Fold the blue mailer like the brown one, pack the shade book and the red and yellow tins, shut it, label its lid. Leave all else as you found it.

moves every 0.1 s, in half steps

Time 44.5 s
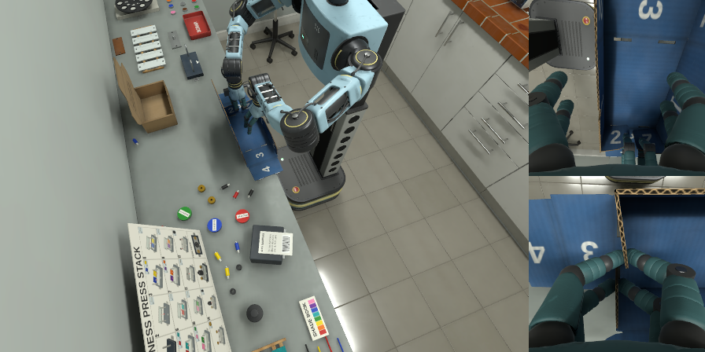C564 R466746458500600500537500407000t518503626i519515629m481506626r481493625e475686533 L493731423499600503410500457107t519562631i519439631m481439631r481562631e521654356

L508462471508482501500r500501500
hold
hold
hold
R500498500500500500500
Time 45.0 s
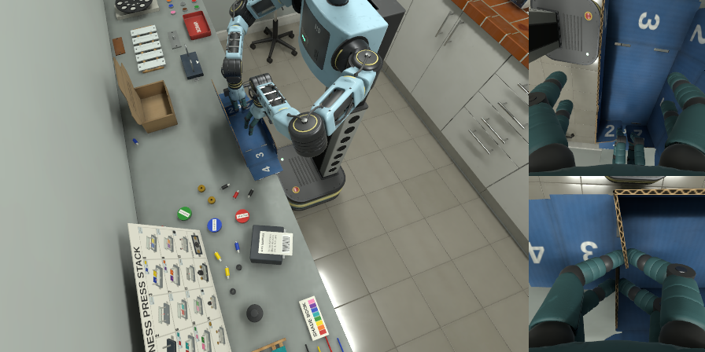C564 R466746458500600500537500407000t518503626i519516629m481506626r481493625e475686533 L493728420498600505412501452107t519562631i519438631m481438631r481563631e526652351

hold
hold
R502500501
hold
hold
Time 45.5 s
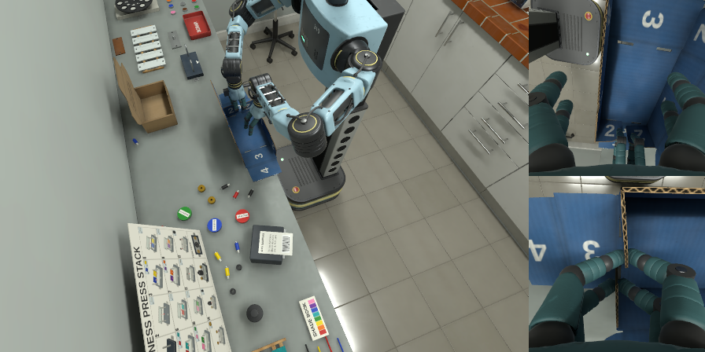C564 R466745457500600499537500407000t518503626i519516629m481507626r481493625e475686534 L493728420499600505412501452107t519562631i519438631m481438631r481563631e526652351

R503504503 L503496497501498503500
R505508504 L503488492501494503500
R507508505502502501500 L507484475509476503500
R507508505 L512484453518454502500
L518486438529436502500
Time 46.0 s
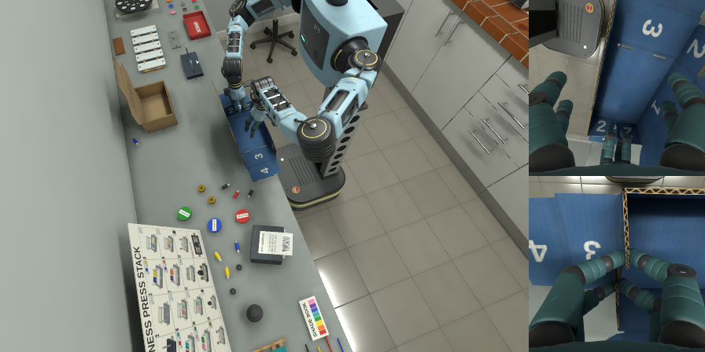C564 R466746458499600499537500407000t518503626i519516629m481506626r481493625e475686534 L494726416496599511421503439107t519562631i519438631m481438631r481563631e532651347

L520488433534428499500
L519488435535426498500
L516490438536426494500
L514492443538426490500
L511494446538428488500
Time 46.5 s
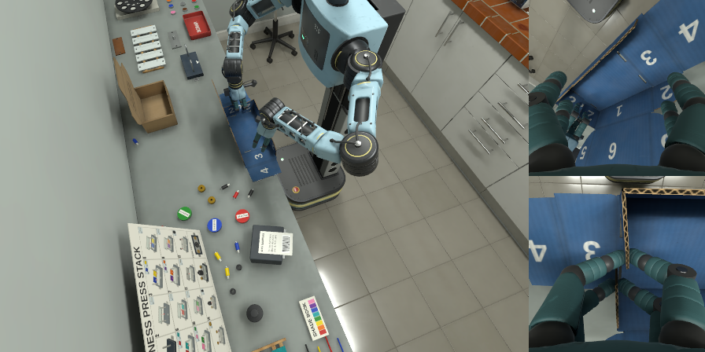C564 R466746458499600500537500407000t518504626i519516629m481506626r481493625e475686534 L497724403487594532462525411107t519562631i519438631m481438631r481563631e558653337

L510498448540430484500
L509502452541430481500
L507506456542432479500
L507508458543434475500
L506512460544436473500
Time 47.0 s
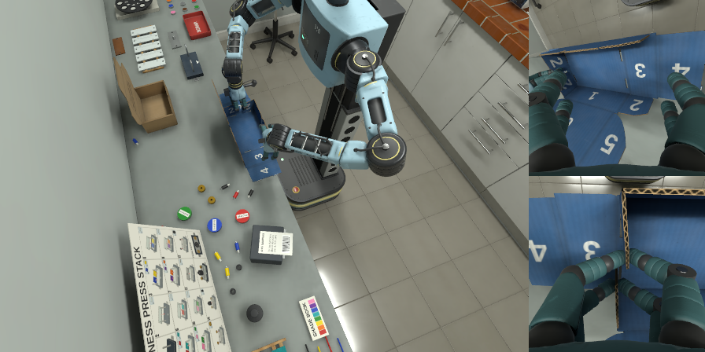C564 R467746458499600500537500407000t518504626i519516629m481506626r481493625e475686534 L498724393480584551512554416107t519562631i519438631m481438631r481563631e575653337

L506514460546438472500
L504516463547440468500
L504518465548442466500
L503520467547444464500
L502522471548448460500
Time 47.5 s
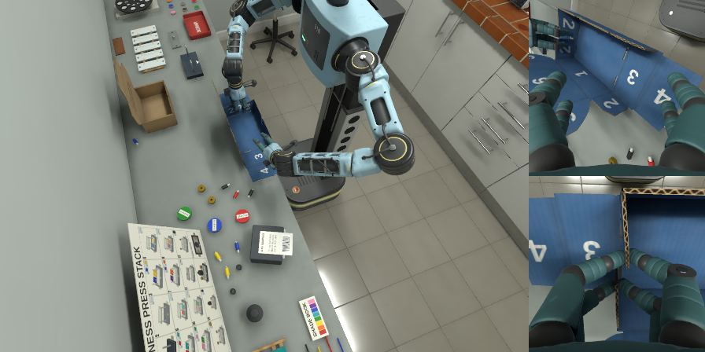C564 R467746458499600500537500407000t518504626i519516629m481506626r481493625e475686534 L499727387474571566552568448107t519562631i519438631m481438631r481563631e580654337

L500524475549450458500
L500524481550452456500
L498524487550454454500
L496526492551456452500e469514498
L496528499550460450500
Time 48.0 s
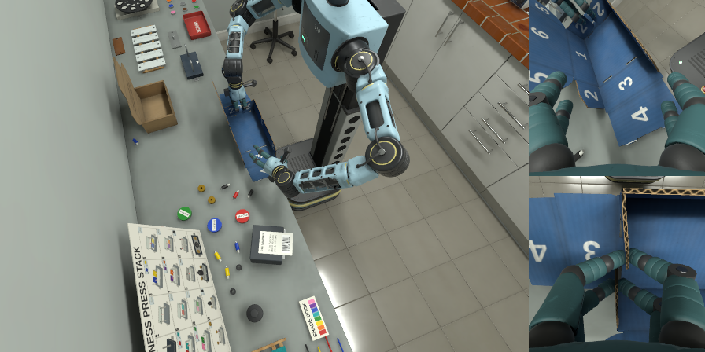C564 R467746458499600500537500407000t518504626i519516629m481506626r481493625e475686534 L499733383469552580585553499107t519562631i519438631m481438631r481563631e577657337

L494530500550462448500e461528501
L496534501549464445500e478550507
L496538499550468443500e486570514
L493554513546472448500e488582521
L489570530538478458500e475590527
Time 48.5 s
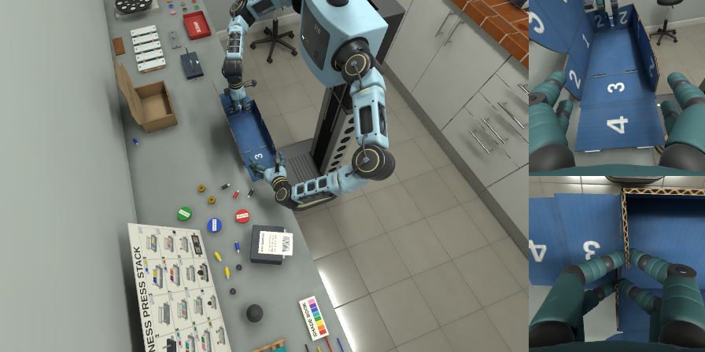C564 R467746458499600500537500407000t518504626i519516629m481506626r481493625e475686534 L497741383466535587594512532107t519562631i519438631m481438631r481563631e572667339

L487564536525486473500e476574525
L493540527512492485500
L497516514
hold
hold
hold
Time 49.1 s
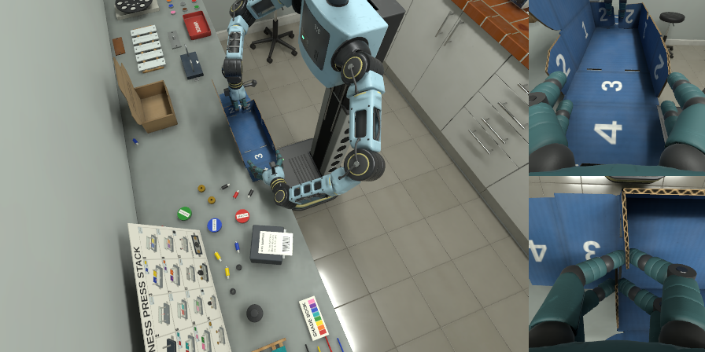C564 R467746458499600500537500407000t518504626i519516629m481506626r481493625e475686534 L496747387465531588593500537107t519562631i519438631m481438631r481563631e569676342

L501500503500500500500
Lt500503500i500497500m500497500r500503500
Lt500515495i500491497m500490497r500510496
Lt500521491i500484493m500484493r500517492
Lt500524487i500482491m500482491r500518491
Lt500517488i500484491m500483490r500515491
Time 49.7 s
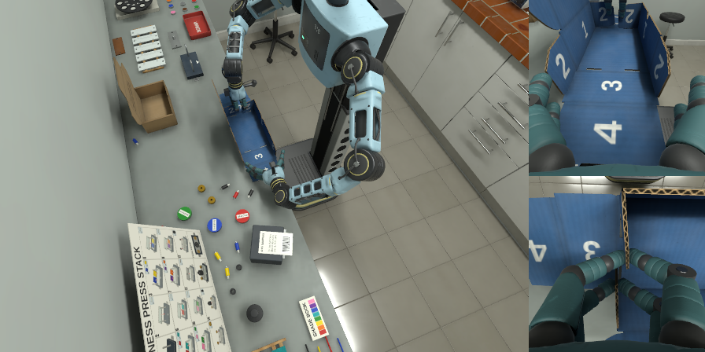C564 R467746458499600500537500407000t518504626i519516629m481506626r481493625e475686534 L496748387465531589593500537112t519586620i519422625m481422625r481579624e569676342

Li500488493m500487492r500511493
Li500491494m500490493r500509493
Li500493495m500493494
Li500494495r500505496
Lr500503498
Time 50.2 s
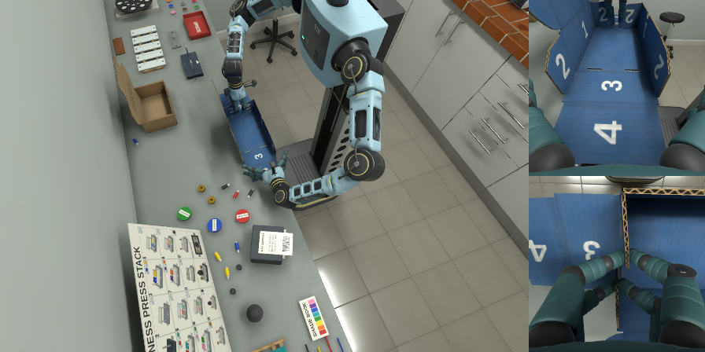C564 R467746458499600500537500407000t518504626i519516629m481506626r481493625e475686534 L496748387465531589593500537112t519592615i519410616m481409616r481590616e569676342

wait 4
L499498502
L499498504
hold
hold
hold
L488500521500502500500
L477500541500504500500e488522511
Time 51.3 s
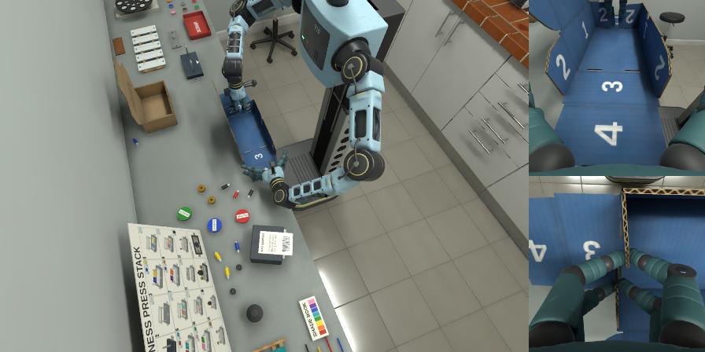C564 R467746458499600500537500407000t518504626i519516629m481506626r481493625e475686534 L495748388465531589593500537112t519592615i519409615m481410616r481592615e569677342

L467502558e482528515
L467502558500504500500e483534517
L474502544
L487500525
hold
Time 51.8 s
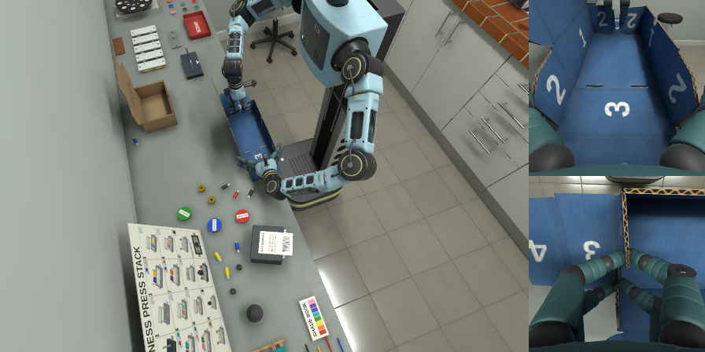C564 R466746458499600500537500407000t518504626i519516629m481506626r481493625e475686534 L489748397468531590594500534112t519592615i519409615m481410616r481592615e566682345

hold
Li500500501
Li500502503
Lt500471515i500526516m500536515r500463516
Lt500462516
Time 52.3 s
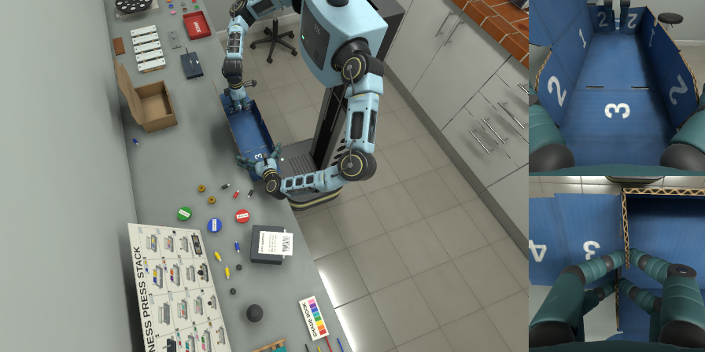C564 R467746458499600500537500407000t518504626i519516629m481506626r481493625e475686534 L489748397467531589594500534112t519587619i519412619m481414619r481586619e566682345

Li500522512m500532512r500468512
Lt500495504m500520503r500481503
Lm500502502r500486501
Lm500499501r500487500
Lt500490502i500511504m500512502r500491502
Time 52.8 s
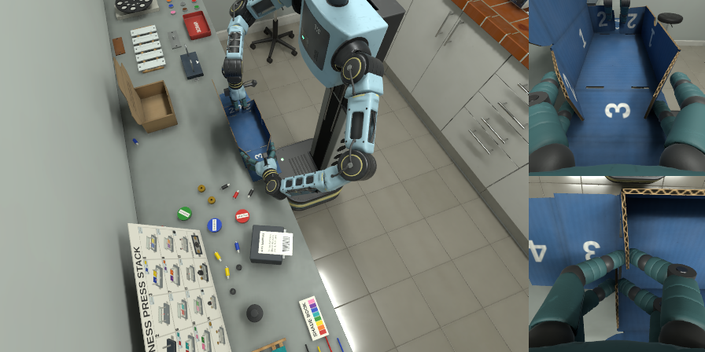C564 R467746458499600500537500407000t518504626i519516629m481506626r481493625e475686534 L489748397467531589594500534112t519565631i519433631m481442631r481551631e566682345

hold
Lt500491501
Lt500496500r500496501
Lt500496500i500506501m500503500r500496500
Lt500496500r500496500
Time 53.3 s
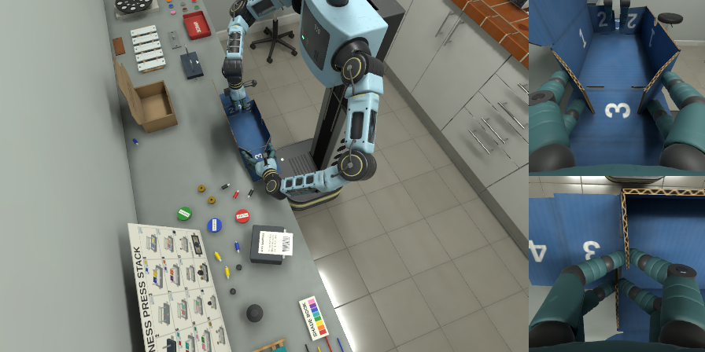C564 R467746458499600500537500407000t518504626i519516629m481506626r481493625e475686534 L489748397467531589594500534098t519555632i519441634m481454632r481545633e566682345

Lt500496500i500505500m500502500r500496499
Lt500496500i500506500m500505500
Lt500496500i500506500m500506500r500497499
Lt500495500i500507501m500506500r500497500
Lt500494500i500507500m500505499r500496500
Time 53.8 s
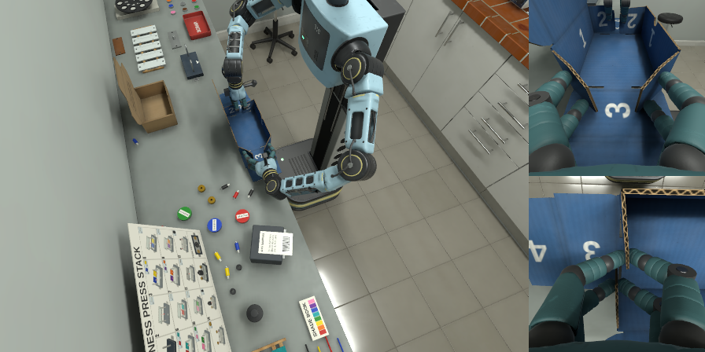C564 R467746458499600500537500407000t518504626i519516629m481506626r481493625e475686534 L489748397467531589594500534091t519552632i519444633m481458632r481541632e566682345

L498498512t500494500i500507500m500504499r500496500
L491496531t500494500i500508500m500505499r500496499e497512508
L485494548t500494500i500508500m500505499r500495499e495522513
L481494559t500494500i500508500m500506500r500494500e496526518
L478494562t500493499i500509499m500507499r500493499e496528518
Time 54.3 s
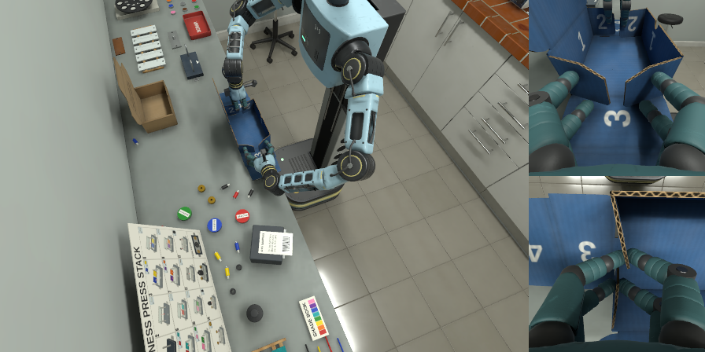C564 R467746458499600500537500407000t518503626i519517629m481506626r481493625e475686534 L487748402467530590594500534075t519544632i519452632m481465631r481535631e566684346

L478494562t500492499i500511499m500509499r500492499e493530519
L481494553t500491499i500513499m500511498r500490498e494526517
Lt500489499i500514498m500510498r500490498
Lt500489499i500514498m500508499r500492499
Lt500491499i500514498m500506499r500494499
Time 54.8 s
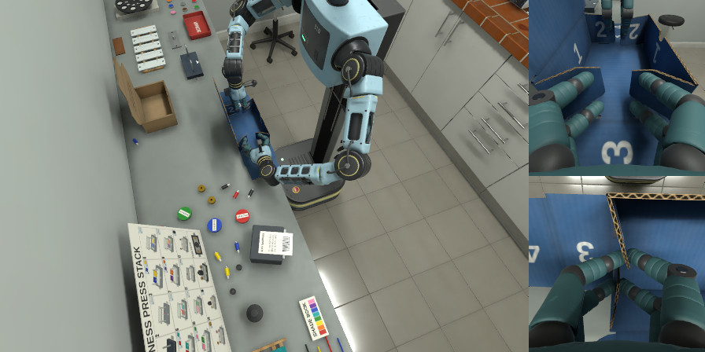C564 R467746458499600500537500407000t518504626i519517629m481506626r481493625e475686534 L484747411468531590594500534043t518529630i519470630m481478629r481522629e565688349

Lt500494499i500513498m500505499r500495499
L501500503m500503499r500497499
Lt500504501i500498501m500495501r500505501
Lt500508501i500489502m500489502r500511502
Li500489502
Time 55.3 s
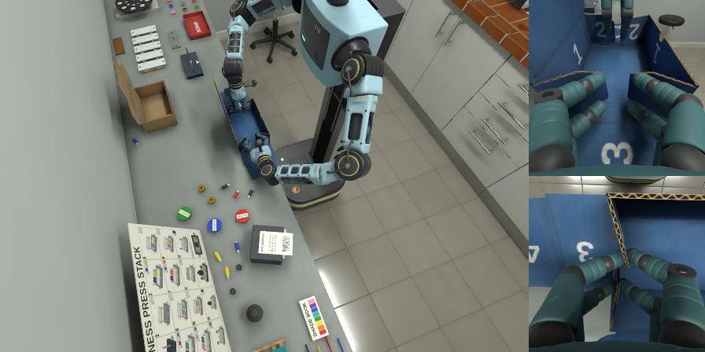C564 R467746458499600500537500407000t518504626i519517629m481506626r481493625e475686534 L484747411467531589594500534031t518526630i519479629m481478629r481522629e565688349

Lt500505501
Lt500503501m500496501r500504501
Lt500503501i500496501m500497501r500503501
Li500495501m500497501r500503501
Lt500503500m500497500r500503500
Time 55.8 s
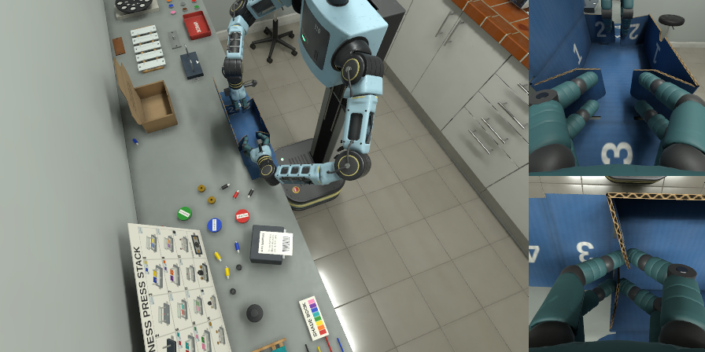C564 R467746458499600500537500407000t518504626i519517629m481506626r481493625e475686534 L484747411467531589594500534043t518531631i519472631m481470631r481530631e565688349

Li500496500
Li500496500m500498500r500502500
hold
Lt500513500i500489500m500488500r500512500
Lt500530498i500481500m500483500r500517500
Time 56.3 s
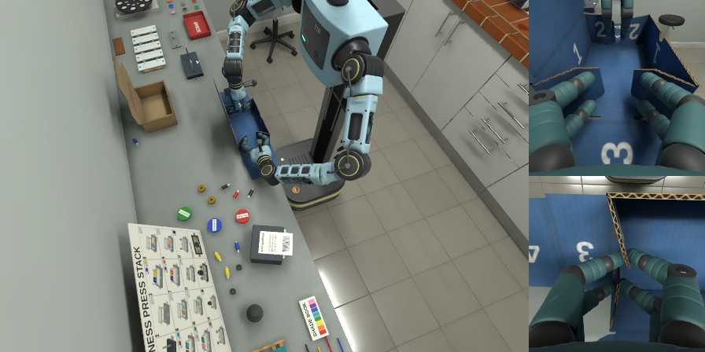C564 R467746458499600500537500407000t518504626i519517629m481506626r481493625e475686534 L484747411467531589594500534048t518533631i519469631m481467631r481533631e565688349

Lt500534495i500481499r500516499
Lt500531493i500481498m500488500r500512500
Lt500521493i500481497m500491500r500509500
Lt500507497i500482496m500492500r500507500
Lt500490502i500486497m500491499
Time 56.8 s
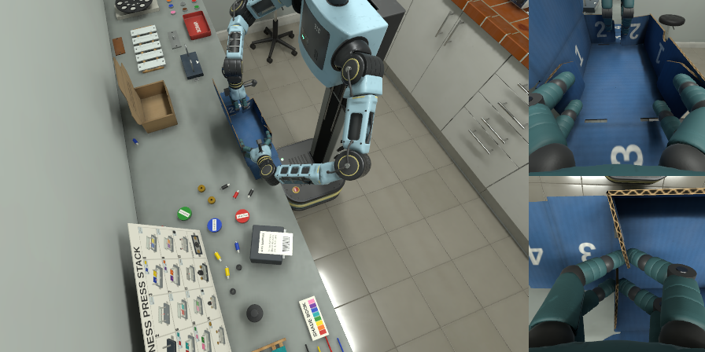C564 R467746458500600500537500407000t518504626i519517629m481506626r481493625e475686534 L484747411467531589594500534103t518566627i519447630m481449632r481553631e565688349

hold
Lt500492502i500500502m500496499
Lt500495501i500506504
Lt500495500m500501500
Lt500495500i500506503
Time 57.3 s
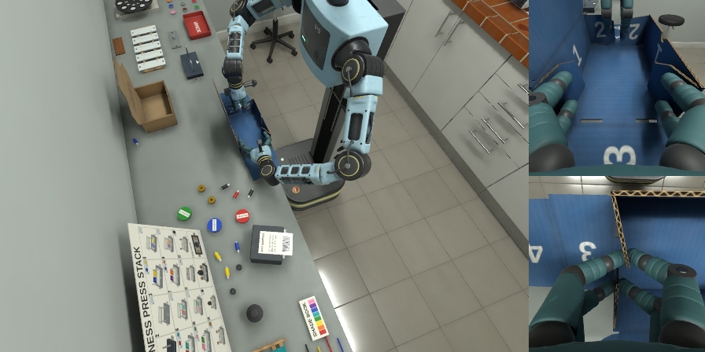C564 R467746458499600500537500407000t518504626i519517629m481506626r481493625e475686534 L484747411467531589594500534091t518554630i519446632m481445631r481555631e565688349

Li500501500
Li500499499m500497500
hold
R503506503 L503500503500502500500
R509506505 L511500506500504500500
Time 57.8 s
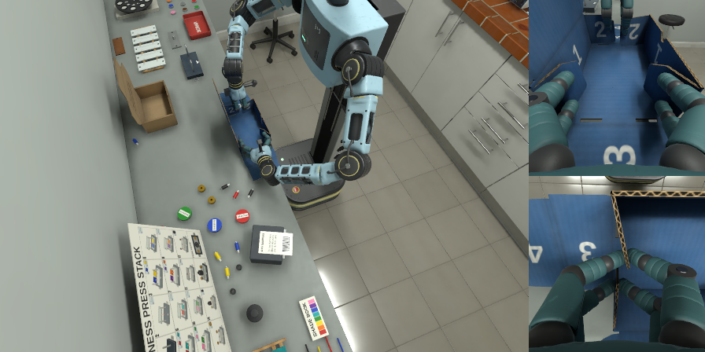C564 R467746458499600500537500407000t518504626i519517629m481506626r481493625e475686534 L484747411467531589594500534088t518551629i519446632m481445631r481555631e565688349

R514506507 L518500509
R522506510 L516498508500504500500
R522506510
R516506508 L505498504
hold
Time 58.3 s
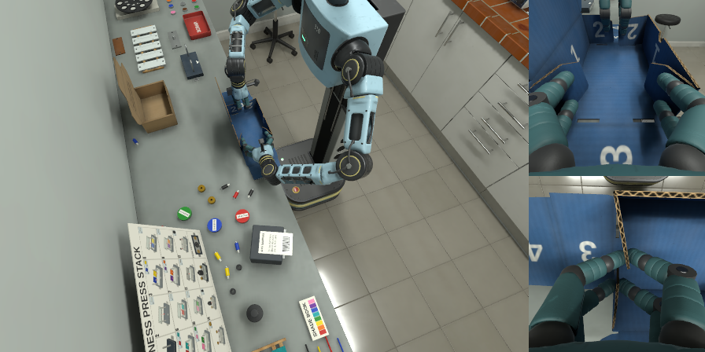C564 R469746459499600500536500407000t518504626i519517629m481506626r481493625e475686535 L487747412470531590595500532088t518550630i519446632m481445632r481554631e566688349

hold
hold
hold
L507502481t500491502i500503500m500503500r500496500
L513504458499498502500t500484502i500510500m500511500r500489500
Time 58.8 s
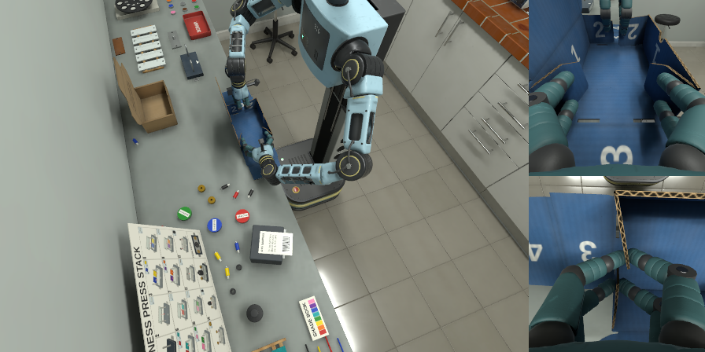C564 R470746459500600500536500407000t518504626i519517629m481506626r481493625e476686535 L487747412470531590595500532086t518549630i519447632m481445632r481553631e566688349

L521498429i500510499r500489499
L530490411t500488500i500509499m500510500r500489500
L538488399495502507500t500488500i500510500m500510500r500488500
L544490395491506514500t500495500i500512500m500511500r500488500
R506506500 L547494409479514529500t500495500i500512500m500511500r500488500
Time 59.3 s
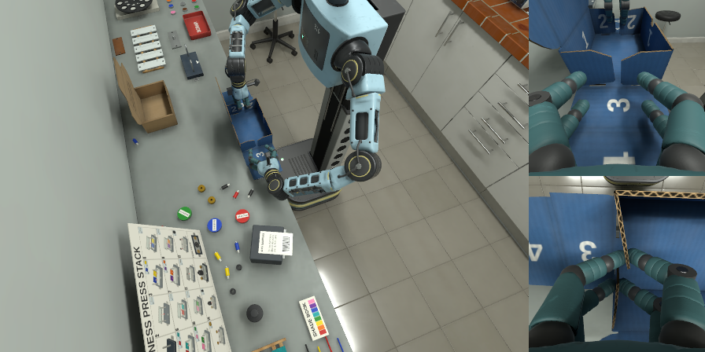C564 R470746459500600500536500407000t518504626i519517629m481506626r481493625e476686535 L492746396469531590595503532053t518529631i519460631m481459632r481538631e572683345

R505508498499500504500 L551496427469520544500i500512500m500511500r500489500
R505510498498500506500 L551498446464526553500i500505500m500511500r500495500
R505510498497500508500 L551498457463528557500i500505500m500506500r500495500
R505510498499500508500 L547498464461530556500t500498499i500502499m500502499r500498499
R506512496499498508500 L544498467461532556500t500488496i500519495m500516495r500482495
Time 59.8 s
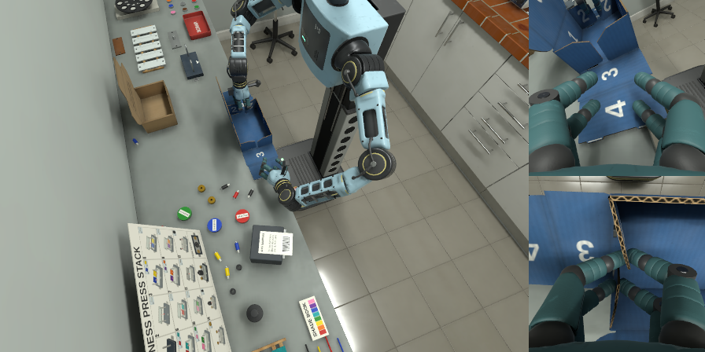C564 R470746458496600498536500407000t518504626i519517629m481506626r481493625e476686535 L503746381470542586590542511037t518526631i519472631m481472632r481527631e579675342

R506512496499498508500 L542498470461534556500t500499500i500502500m500502500r500499500
R504514495 L542500472463536557500t500503501
R503512497499500504500 L541500474464538555500
L540500476464538553500
R503512499 L538500475462540552500m500499500
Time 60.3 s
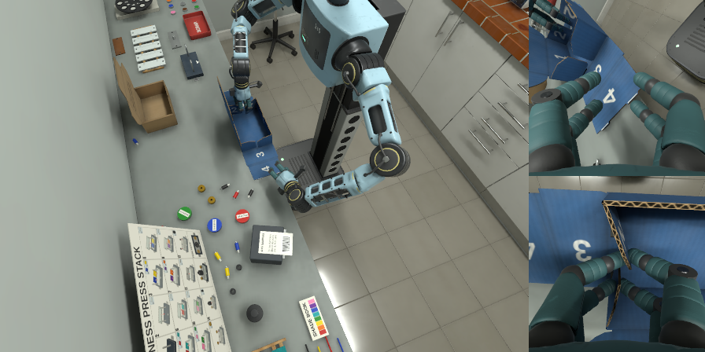C564 R470746457493600497537500407000t518505625i519518629m481506626r481493625e476687535 L511746375472553580565572475034t518525631i519475631m481475631r481525631e584667340

L540498478463542551500
L542496477464542549500
L544500477467542546500
L532538482477532536500
L516584491489522526500
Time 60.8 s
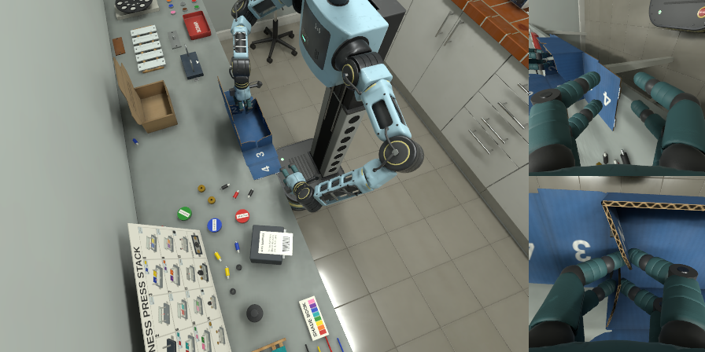C564 R470746457493600497537500407000t518505625i519518629m481506626r481493625e476687535 L519747370474563573527578443035t518526631i519475631m481475631r481525631e587659339

L501610504
L495608515502504505500
L496574518
L497538514
L500512506498500499500
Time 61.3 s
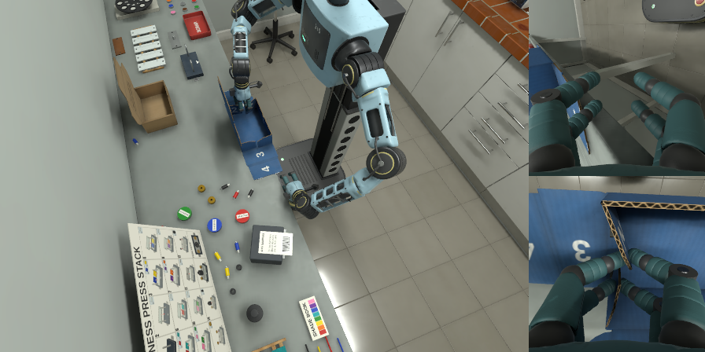C564 R470746457493600497537500407000t518505625i519518629m481506626r481493625e476687535 L519764371474561575519579442035t518526631i519475631m481475631r481525631e584676344

L499502502
hold
hold
L494504523
L487504542
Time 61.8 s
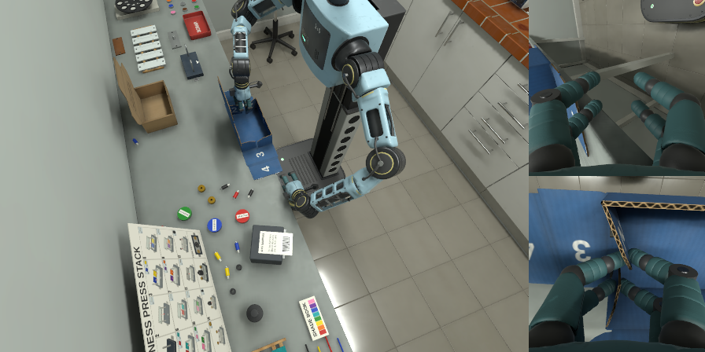C564 R470746457493600497537500407000t518505625i519518629m481506626r481493625e476687535 L519765372474561575520579442035t518526631i519475631m481475631r481525631e584676344

L488480545
L493446531
L496420524
L493410527m500498500
L478414532502500501500
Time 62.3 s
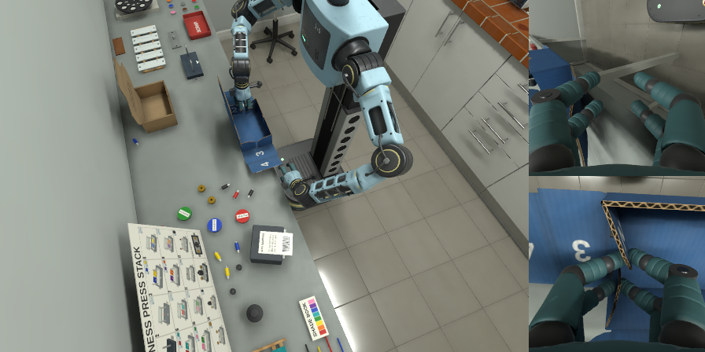C564 R470746457493600497537500407000t518505625i519518629m481506626r481493625e476687535 L517755379474562574520579441035t518526631i519475631m481476631r481525631e586668341

L458424536504500501500
L439434536m500497500
L427444531
L420448529e470526500
L417452530
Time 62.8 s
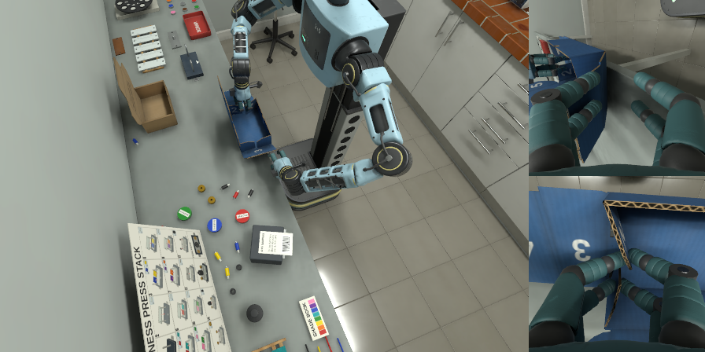C564 R470746457493600497537500407000t518505625i519518629m481506626r481493625e476687535 L505742386474561575520580443035t518526631i519475631m481474631r481525631e584667340

L419456537
L424462547m500500501
L437470565
L449480577
L462486576
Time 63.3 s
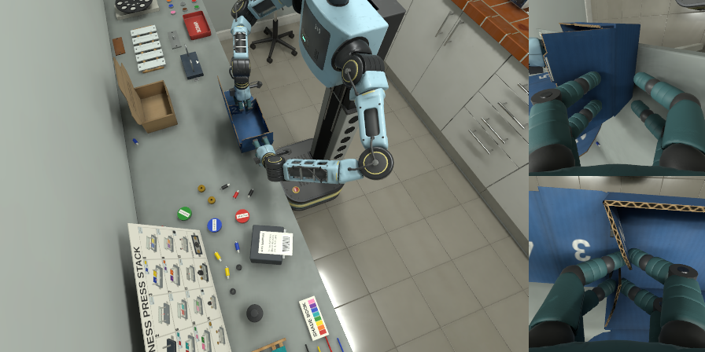C564 R470746457493600497537500407000t518505625i519518629m481506626r481493625e476687535 L491735396474561575520580443034t518526631i519475631m481474631r481525631e575675342

L470490566494500500500
L478494556477500492500i500499500
L483498549460500486500
L487502542445500481500m500499500
L489506536437500480500i500498500m500498500
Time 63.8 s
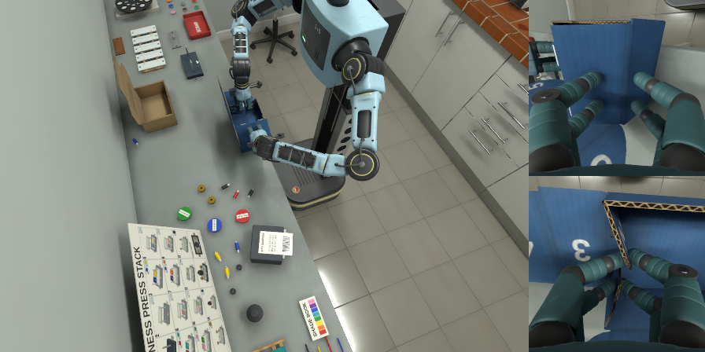C564 R470746457493600497537500407000t518505625i519518629m481506626r481492625e476687535 L486734407478571567523570433034t518526631i519476631m481476631r481525631e567679343

L490508528433500478500
L490510522431498478500m500497500
L491516518431498478500m500496500
L492522516431498478500
L496528511437500480500i500501500
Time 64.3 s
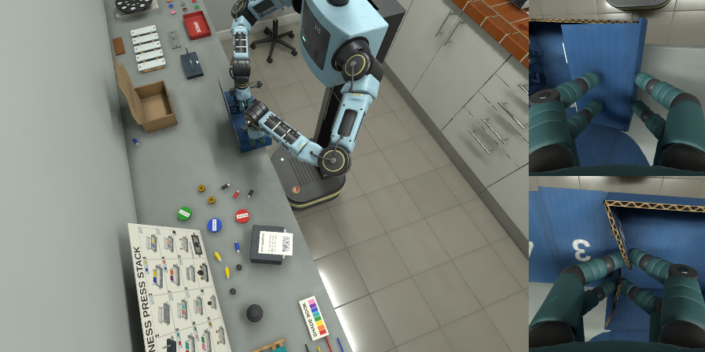C564 R470746457493600497537500407000t518505625i519518629m481506626r481492625e476687535 L485737411492597524531525408036t518526631i519474631m481474631r481526631e548683349

L498532506448500484500t500499500m500498501e419510548
L502536494463500495500i500500501m500500501
L505536485476500508500m500501500
L505526480481500529500t500498500m500502500r500499500
L500516481481500546500t500499500
